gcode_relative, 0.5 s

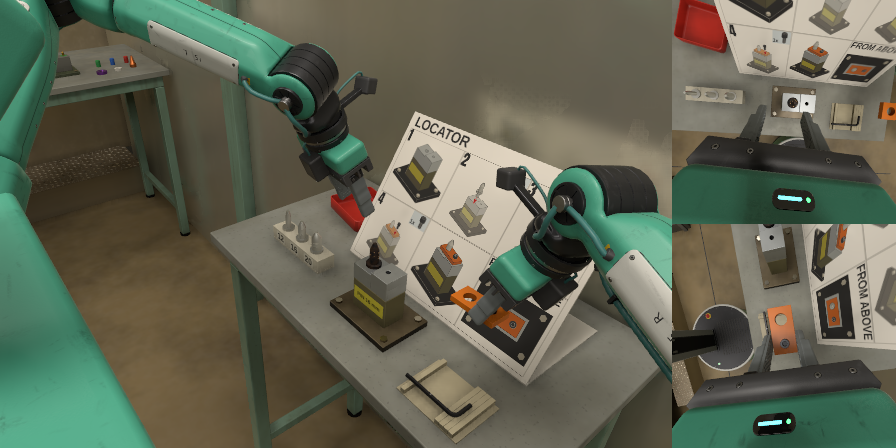R 581 -49 1019, 1 42 -91, 100 -3 -1, 34. L 569 201 1069, 40 -4 -92, -12 -99 -1, 52. Base. Camera 125 -300 1442, 53 66 -53, 78 -63 0

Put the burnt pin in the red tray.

T1 G91 G1 X-0.2 Y0.2 Z0.1 A0.0 B0.0 C0.0 S0.0
T2 G91 G1 X5.1 Y-9.8 Z-37.1 A0.2 B0.9 C-0.3 S54.6
